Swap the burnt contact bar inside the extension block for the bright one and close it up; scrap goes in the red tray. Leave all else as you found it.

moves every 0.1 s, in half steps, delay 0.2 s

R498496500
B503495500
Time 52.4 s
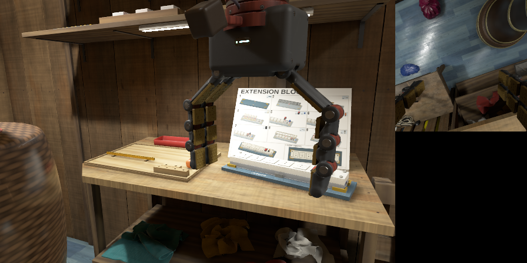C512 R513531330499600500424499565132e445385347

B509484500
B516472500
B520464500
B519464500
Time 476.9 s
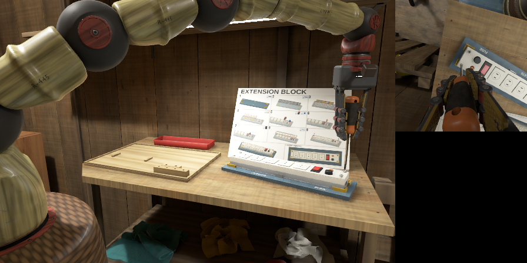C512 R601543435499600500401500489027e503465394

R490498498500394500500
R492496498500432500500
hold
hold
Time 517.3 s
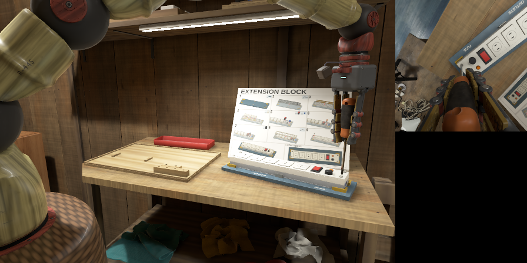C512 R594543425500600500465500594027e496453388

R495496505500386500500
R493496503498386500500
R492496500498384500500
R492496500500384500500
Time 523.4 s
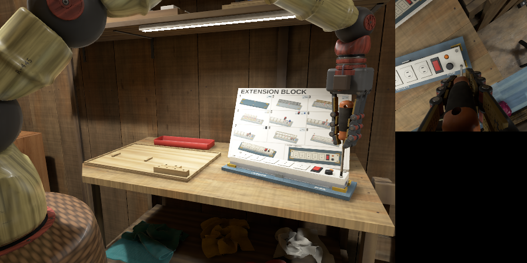C512 R592545424500600500560500420027e496452388

R496488499
R496482499
R496480499
hold
R498492500
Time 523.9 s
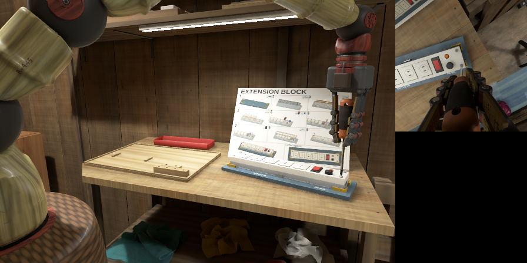C512 R592543424499600500560500420027e495451388

hold
hold
hold
hold
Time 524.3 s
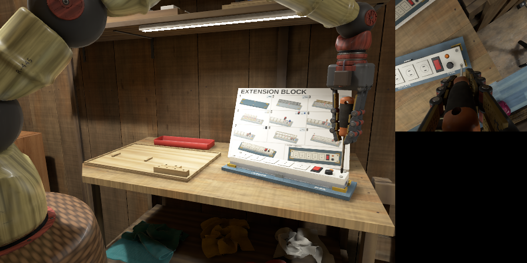C512 R592543424499600500560500420027e495451388

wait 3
R474494509500470498500
R447490519499438496500
R424486528497414495500
R413486534497400497500
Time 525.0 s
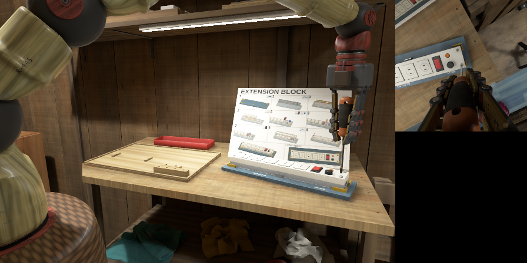C512 R590543425500600500567500425027e494449388

R412490536497396497500
R415490534496394499500
R415490534494394499500
R412490536494394499500
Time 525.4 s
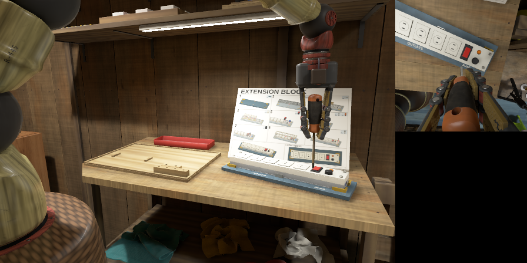C512 R571541433504600499600496497027e477435390

R412490538494394499500
R411490540492394498500
R411494540490394498500
R411496540490394498500
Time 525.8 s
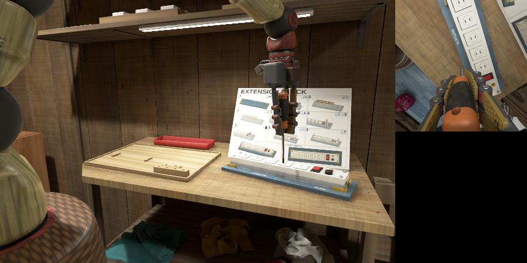C512 R552539441507600499572495570027e464427390

R411496540490394500500
R411496540490396500500
R411496542490396500500
R409496539488394499500
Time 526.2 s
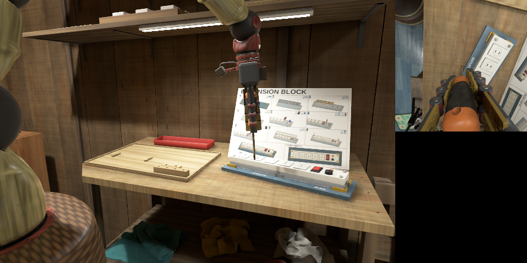C512 R533539450510599498500502600027e452422391

R407496539486394499500
R407498539486396499500
R407498539485396501500
R408500537485396501500
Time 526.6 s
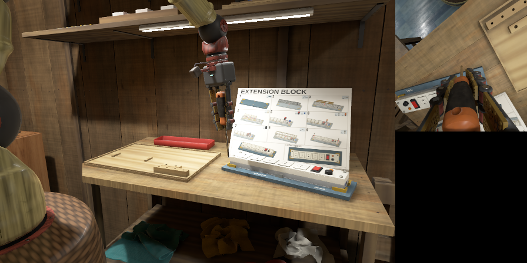C512 R514539459513599498429511569027e441419392

R408504537484394500500
R408510537484394500500
R408512535482396500500
R409512533482396500500
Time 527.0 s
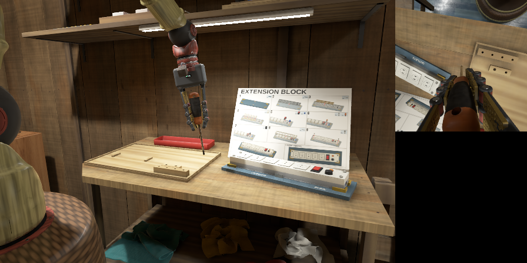C512 R493541467516599497401516496027e433417394

R409512533482396500500
R411510532481398502500
R418510527481408502500
R432512522484420500500
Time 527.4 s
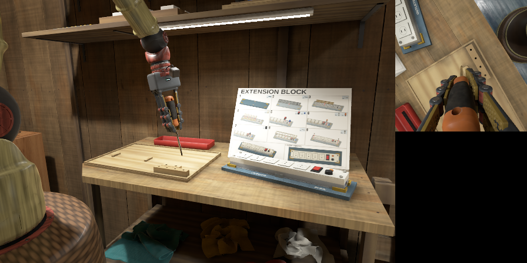C512 R473544475520598496434511426027e426417397

R454518514489446502500
R476520507496472501500
R494514501
R499502496500498502500
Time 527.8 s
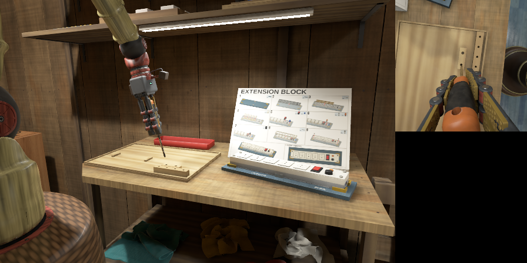C512 R460548480521598496479501402027e423419401

hold
hold
hold
hold
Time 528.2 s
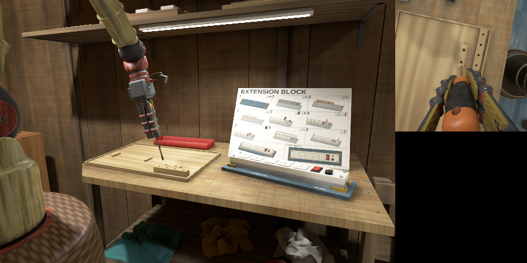C512 R460549480521598496481500402027e423419401

R502498498
R505498497
hold
hold
hold
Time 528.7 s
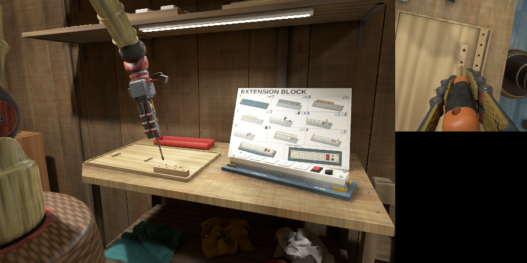C512 R461549480521598496481500402027e423419401

R506504493500500498500
R512512492
R511514494502500498500
R507508495
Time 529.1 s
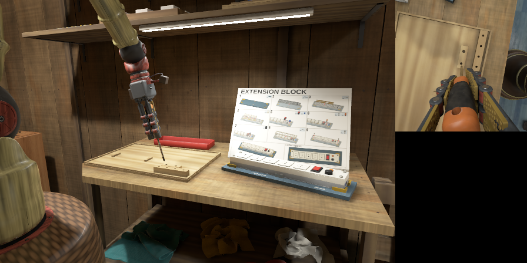C512 R462551479521598496481500402027e424419402

R505506495
R505504497
R502506498
R503504497
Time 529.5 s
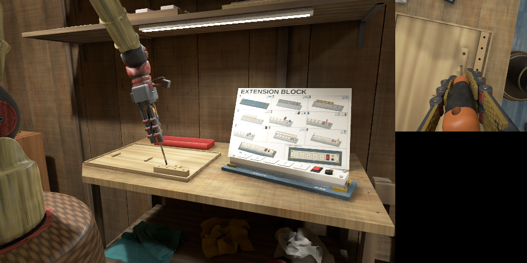C512 R463554479522598497481501402027e424420402

R501506496
R501504496
R498504498499502496500
R497500497499502494500
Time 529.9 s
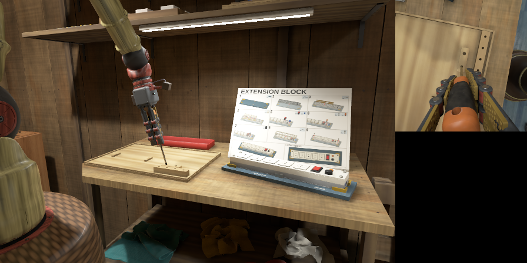C512 R463556479521598497481501402027e425421403

hold
hold
R500496498498500500500
hold
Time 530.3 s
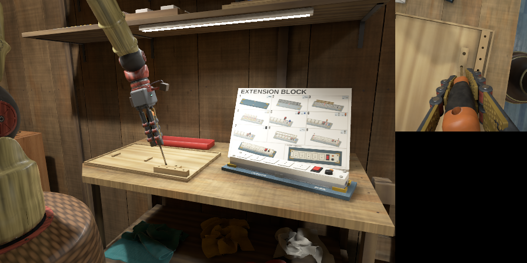C512 R463556479524597497480502402027e424421404

hold
R501496496500500500527
hold
hold
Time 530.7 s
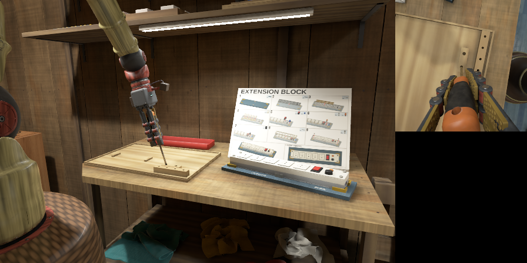C512 R463556479524597496480501402027e424421404

hold
hold
hold
hold
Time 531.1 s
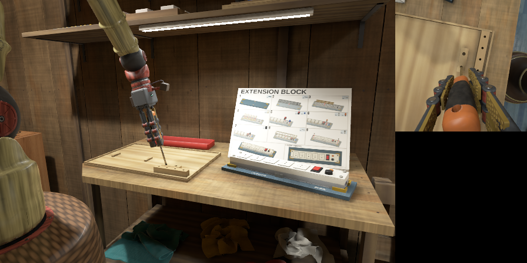C512 R463556479524597496480501402043e424421404

hold
R500496498500500498500
R497492497497500485500
R495488497493500468500
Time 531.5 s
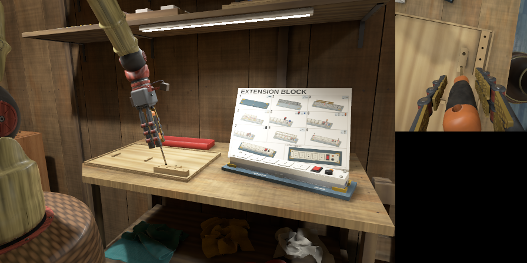C512 R463556479524597496480501402056e424421404

R490484500489500455500
R488480499489500446500
R488478499490500443500
R490478500491500441500
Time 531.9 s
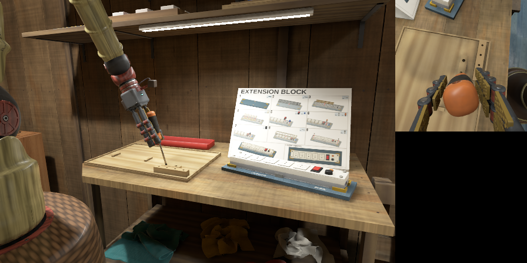C512 R461553479552585490481500402056e416424409

R490478500489502440500
R489476502488502442500
R487476501488500442500
R488478497488500442500
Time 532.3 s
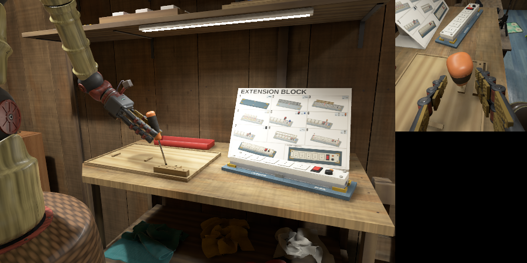C512 R459549480582555484480500402056e407433420

R488482497491500449500
R490484498493500459460
R495488497495500474460
R499494496498500489460
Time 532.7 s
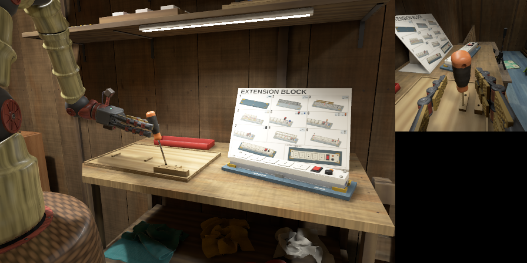C512 R456545481596521481481500402056e399445432

hold
hold
R501498496500500500460
R501498496500500500460
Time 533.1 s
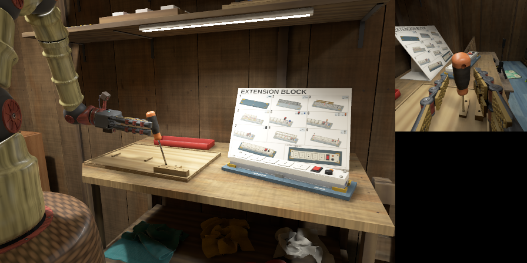C512 R456544481597516481481501402042e399447433

R501498496500500500466
hold
hold
hold
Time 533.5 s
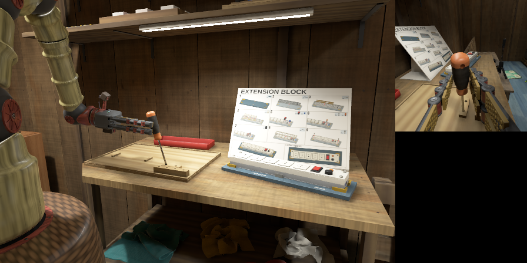C512 R456545481597516482481501402033e399447433

hold
hold
hold
R497486497
R494474499
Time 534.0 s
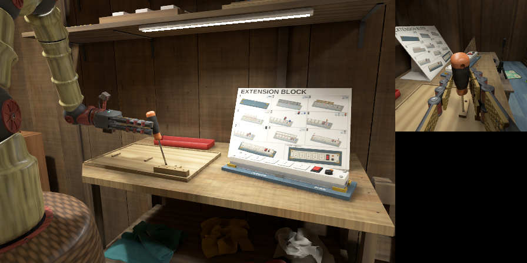C512 R456545481597516482481501402033e399447433

R492460498502500498500
R497454495506500499500
R515458489517500506500
R536470477532502513500
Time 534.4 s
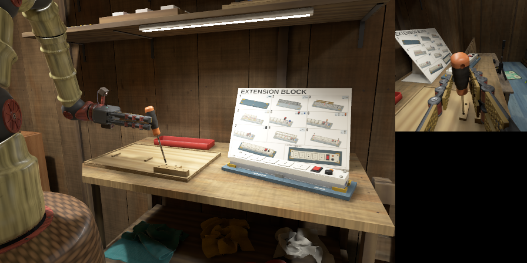C512 R455538481597516482481502402032e398443430

R563484465551506521500
R581498456565512529500
R588514456574518535500
R584530461578522538500
